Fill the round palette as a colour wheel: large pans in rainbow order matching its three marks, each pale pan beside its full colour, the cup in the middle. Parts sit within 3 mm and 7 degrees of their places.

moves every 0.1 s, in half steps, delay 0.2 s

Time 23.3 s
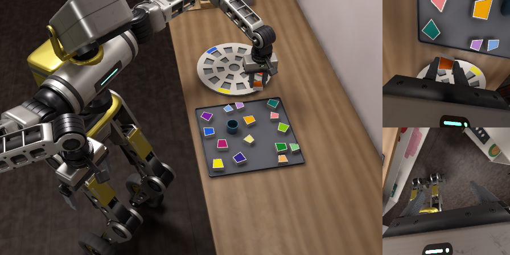C552 R434726381500600500448500414110e365682364 L551780521500600500400500506033e503712574

L496508548500584500500
L498510541502574499500
L498510531502556499500
L498510521501538502500
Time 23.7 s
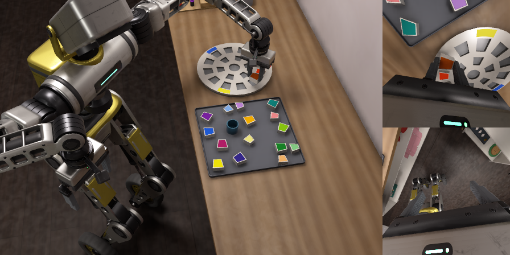C552 R434726381500600500448500414110e365682364 L550782532500600500423500564033e497714579

L500506510501520502500
L500502503500506500500
hold
hold
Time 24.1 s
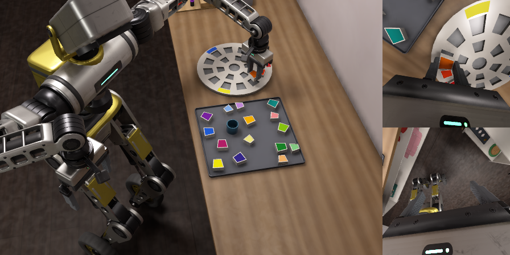C552 R434726381500600500448500414110e365682364 L550783534500600500436500577033e496714580

L500516500
L500532500
L500532500500502500500
L500524500
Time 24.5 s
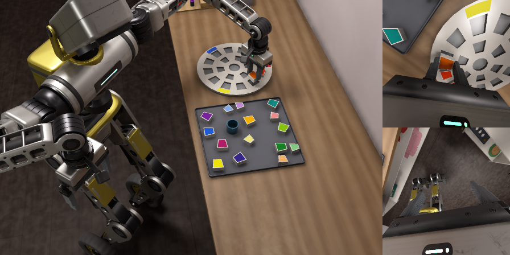C552 R434726381500600500448500414110e365682364 L550787534500600500436500577033e497715579

L500516500
L500510500500500500510
L500504500500500500508
hold
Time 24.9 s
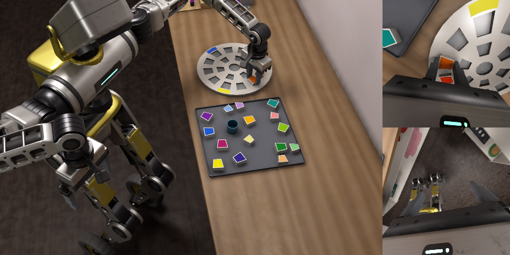C552 R434726381500600500448500414110e365682364 L550791535500600500436500577035e497715579

hold
hold
hold
hold
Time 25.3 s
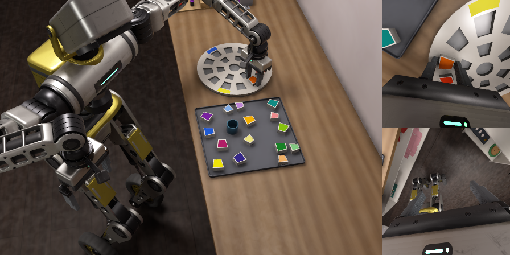C552 R434726381500600500448500414110e365682364 L550791535500600500436500577041e497715579

hold
L500484500
L499468496500498500500
L497466480500486500500
L495472459500468500500
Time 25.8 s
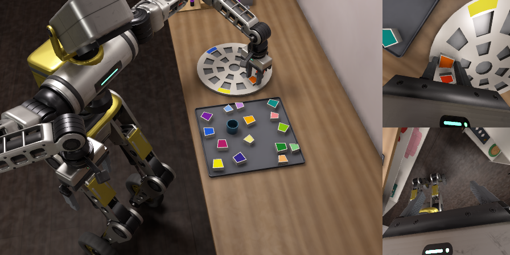C552 R434726381500600500448500414110e365682364 L550787534500600500436500577041e497715579

L490480430500448500500
Re500500500 L487486405500430500500e545484459
L482494389500418500500
L482498382500412500500
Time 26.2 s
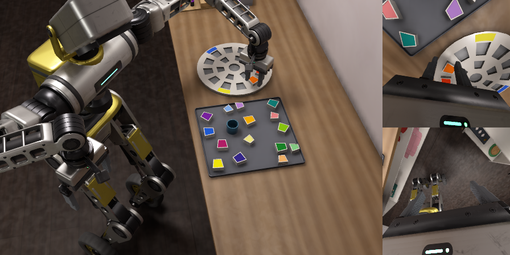C552 R434725381500600500448500414110e365682364 L548783520500600500412500548041e503713574

L482504386500414500500
L485504396499420498500
L486506418499438498500
L491504444498458501500e524494455
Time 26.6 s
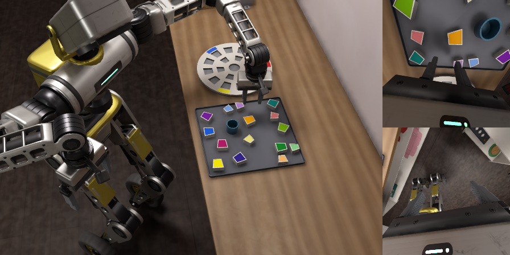C552 R434726381500600500448500414110e365682364 L544783495500600501401500486041e515711558

L496502471498476501500e513492473
hold
hold
hold
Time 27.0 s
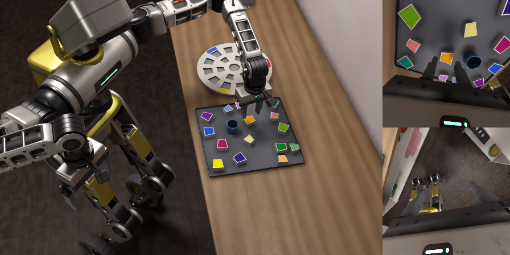C552 R434726381500600500448500414110e365682364 L543784487500600500406500466041e519710552

L500518500
L500536500
L498540501
L498532501
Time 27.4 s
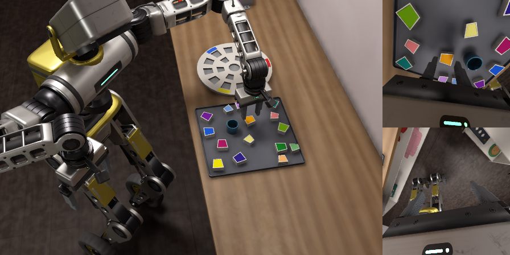C552 R434726381500600500448500414110e365682364 L543787487500600500406500466041e519711551

L500518500
hold
hold
L500500500500500500489
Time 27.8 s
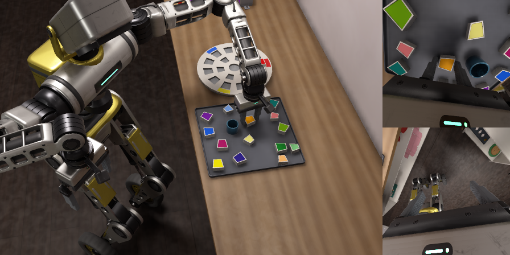C552 R434726381500600500448500414110e365682364 L543792487500600500406500466041e519713551

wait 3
L500500500500500500496
hold
hold
L500478500
L500458503500498500500
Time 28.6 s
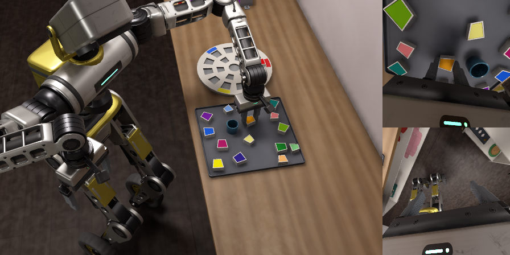C552 R434726381500600500448500414110e365682364 L543792487500600500406500466033e519713551

L500454513500488500500
L497460527500474500500
L496472548500454500500
L493484565500438500500
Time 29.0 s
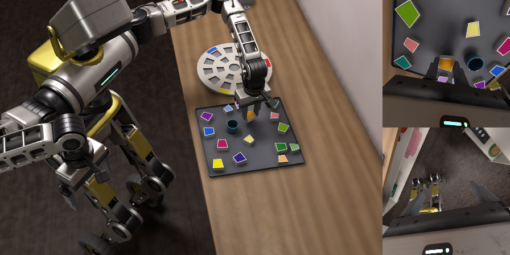C552 R434726381500600500448500414110e365682364 L543784489500600500408500460033e517710555

L491492579500426500500
L492496586500420500500
L490500587500418500500
L492504586501418502500
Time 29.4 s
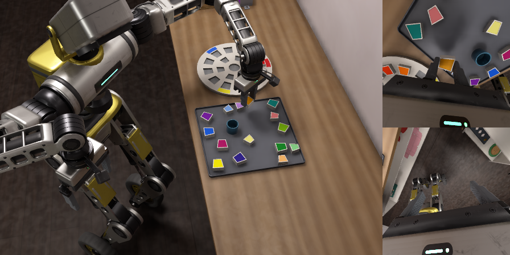C552 R434726381500600500448500414110e365682364 L541780504500600500439500421033e507712569

L492508580501422502500
L493510570503432500500
L492512553503450500500
L496510535500466500500
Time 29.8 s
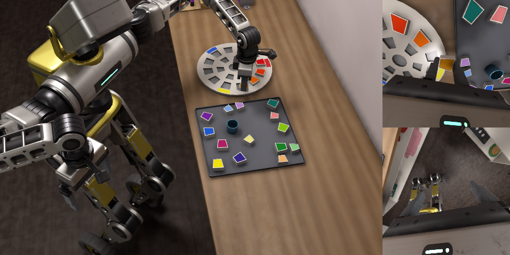C552 R434726381500600500448500414110e365682364 L539782522500600500495500400033e495715580

L499506518500482500500
hold
hold
hold
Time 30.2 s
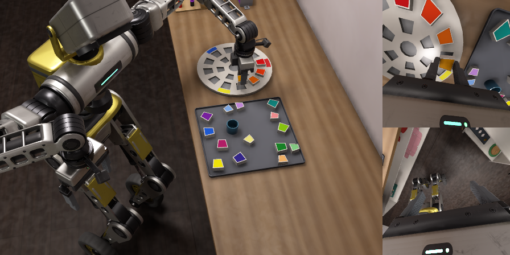C552 R434725381500600500448500414110e365682364 L538783529500600500517500401033e492715583

L500516500
L499532498
L499534498
L500524500
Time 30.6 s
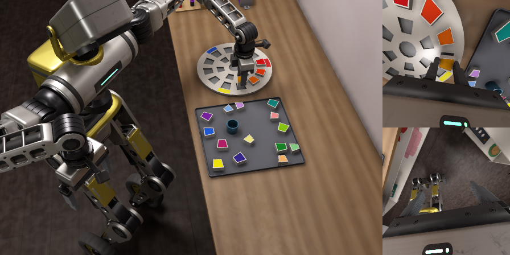C552 R434726381500600500448500414110e365682364 L538787529500600501517501401033e493715582

L500516500
L500510500500500500510
L500504500500500500508
hold
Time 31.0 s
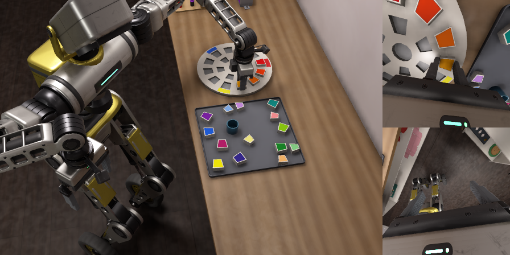C552 R434726381500600500448500414110e365682364 L538791529500600500517501401041e494716582

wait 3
L500484500
L499468498500502500500
L498464487500514500500
L494470472500530500500
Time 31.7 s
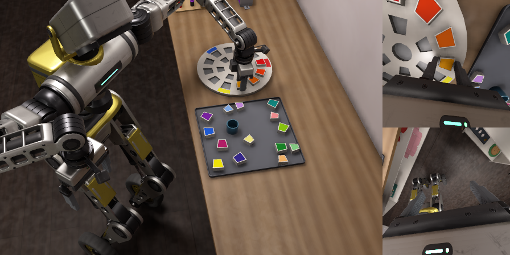C552 R434726381500600500448500414110e365682364 L538789529500600500517500401041e493715582

L487480452500550500500
L482488439500566500500
Re500500500 L479494426500578500500e544486465
L476498418500586500500e551480455
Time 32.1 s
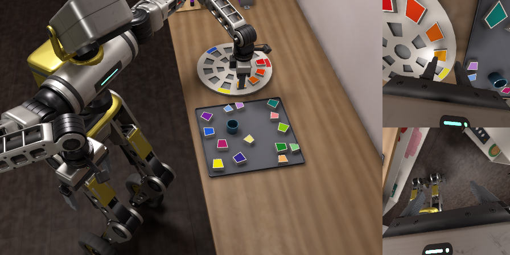C552 R434726381500600500448500414110e365682364 L536783521500600501487501401041e497715579

L478498417500590500500
L475502416500590500500
L477500415498590501500
L477500415498590501500
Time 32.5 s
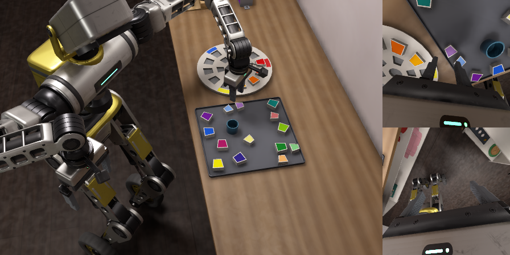C552 R434725381500600500448500414110e365682364 L531782503501600501429501430041e509711567

L477500415500590500500e543486431
L475500416500590500500e540484423
L478498417498590501500e534488422
L478500417498590501500
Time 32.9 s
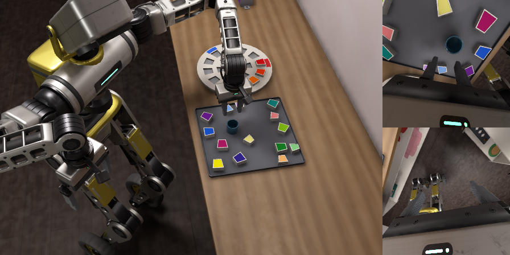C552 R434726381500600500448500414110e365683364 L526783484501600500400501492041e519709551

L477500415500590500500
L475500416500590500500
L475500416498590501500
L476502418498588501500
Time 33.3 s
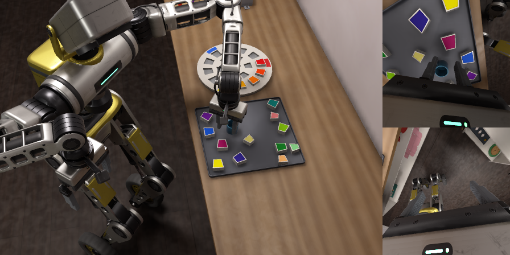C552 R434726381500600500448500414110e365682364 L520782465500600500419500558041e525708532

L480504423500582500500e503500423
L483504433500574500500e498500427
L486504448499556498500
L489504466497538500500
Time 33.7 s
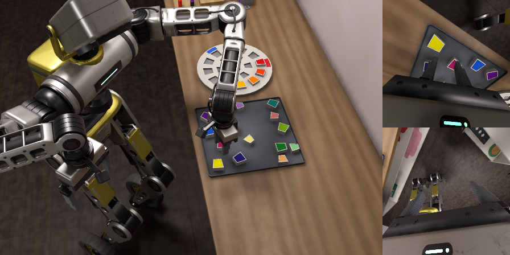C552 R434726381500600500448500414110e365682364 L515783448500600501470499596041e525709515

L495502484498520501500
L499500496
hold
hold
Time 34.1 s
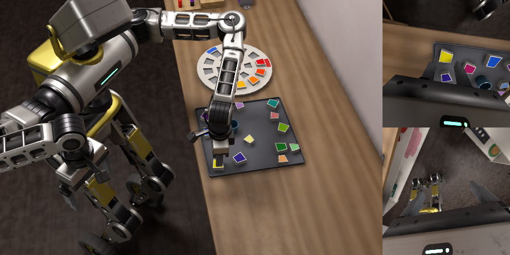C552 R434726381500600500448500414110e365682364 L514784441500600500495500600041e525709510

L500518500
L500536500
L498540501
L500532500
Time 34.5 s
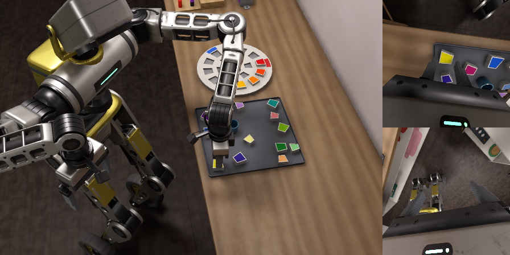C552 R434726381500600500448500414110e365682364 L513788441500600500495500600041e525712510

L500518500
hold
hold
L500500500500500500489
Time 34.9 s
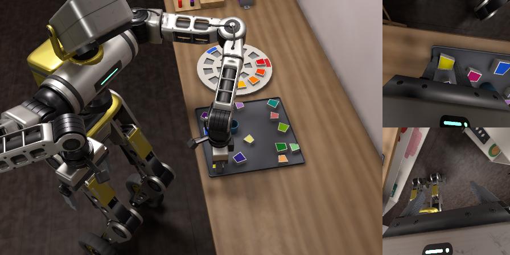C552 R434726381500600500448500414110e365682364 L513792441500600500494500600041e525714509

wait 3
L500500500500500500496
hold
hold
L500478500
L500458503
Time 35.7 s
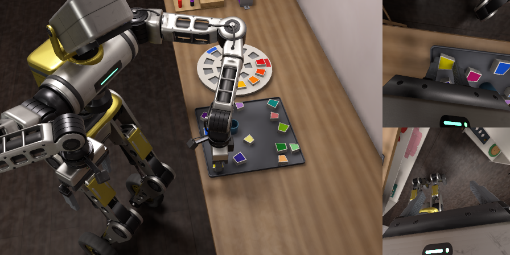C552 R434726381500600500448500414110e365682364 L513792441500600500494500600033e525714509

L504454519500502500500
L508462541500506500500
L514472569500510500500
L519482593500512500500
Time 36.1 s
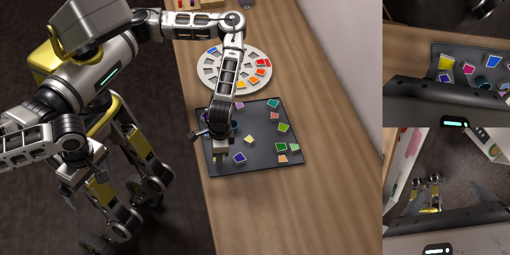C552 R434726381500600500448500414110e365682364 L514783446500600500497500600033e525709515

L522492610500514500500e488486608
L521496622503516500500e478492621
L519498626503516500500e466506625
L519500626502516499500e452510626
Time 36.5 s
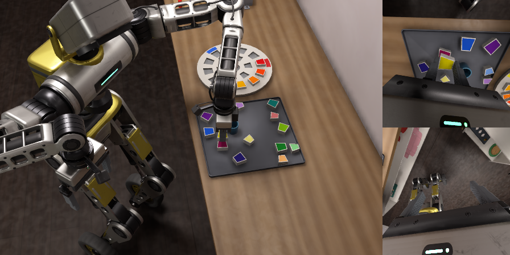C552 R434726381500600500448500414110e365683364 L519780469500600499507501600033e523707539

L517502627500516500500e438514621
L514500626501516502500
L513502628503516500500
L512506626502516499500
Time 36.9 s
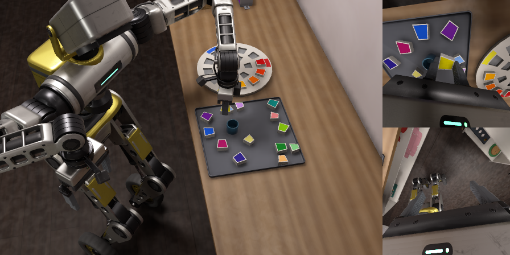C552 R434725381500600500448500414110e365682364 L522780497500600499520501598033e509710567

L509508616502516499500e404532579
L506510602502514499500e413528557
L506510578501510502500e436522535
L505510554501506502500
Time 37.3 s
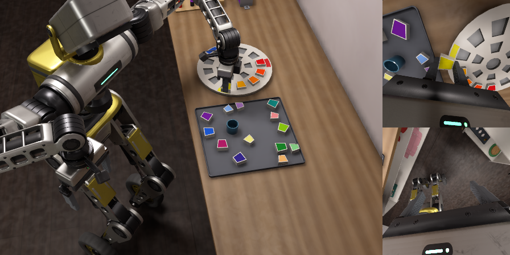C552 R434726381500600500448500414110e365683364 L524782523500600499531500595033e488716585

L503506528502504499500
hold
hold
hold
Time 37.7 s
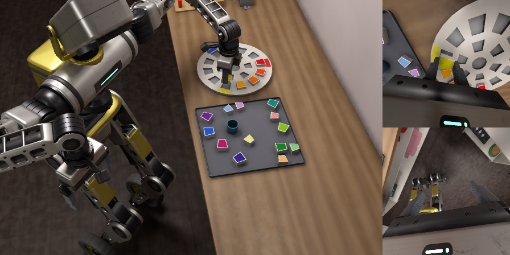C552 R434725381500600500448500414110e365682364 L525783530500600500534500594033e482718588

L499518498
L498534497
L499532498
L500524500
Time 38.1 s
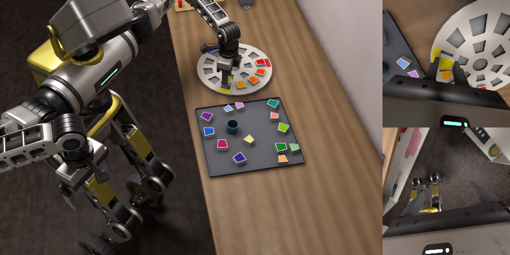C552 R434726381500600500448500414110e365682364 L525787530500600500534500594033e483718587

L500514500
L500508500500500500510
L500504500500500500508
L500502500
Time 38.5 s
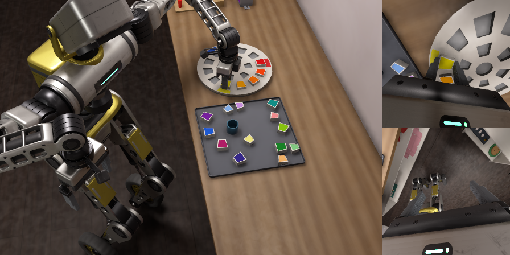C552 R434726381500600500448500414110e365682364 L525791530500600500534500594043e484718587

hold
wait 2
L500484500
L500468497
L512464486
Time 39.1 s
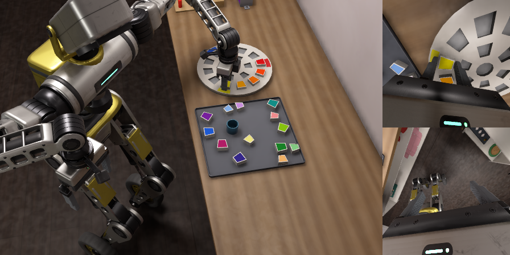C552 R434726381500600500448500414110e365682364 L525791530500600500534500594041e484718587

L526470471500502500500
L543480451
L558488434500502500500
L569494421500504500500
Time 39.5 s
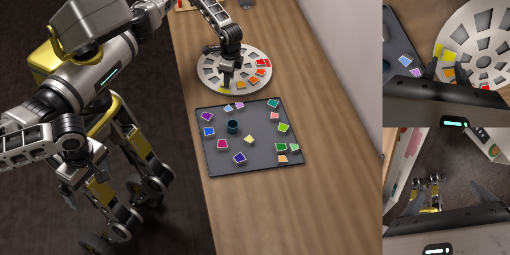C552 R434726381500600500448500414110e365682364 L528784525500600500535500594041e491716583

L576498414500504500500e588474417
L577500413500504500500e582474406
L577498413499504498500
L578500410499504498500
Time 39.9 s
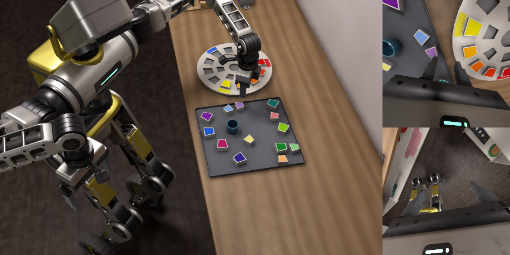C552 R434725381500600500448500414110e365682364 L544783508500600500537500593041e511710565

L577502413500504500500
L572504419500504500500
L562504429499504498500
L545504447499504498500
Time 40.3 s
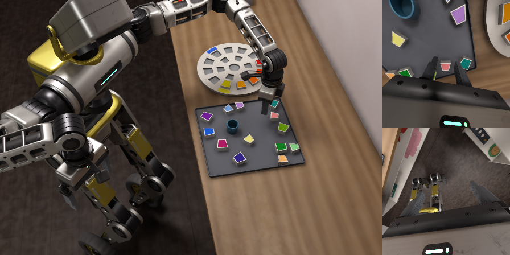C552 R434726381500600500448500414110e365682364 L561783488499600500540500592041e522710542

L531504465
L518504484
hold
hold
